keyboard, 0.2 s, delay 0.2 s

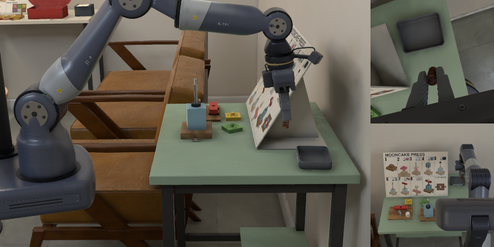R 236 434 1308, 13 99 0, -4 0 -100, 16. Camera 566, -1 33 95, 100 2 0

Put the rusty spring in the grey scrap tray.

> d23 f22 s2 x3
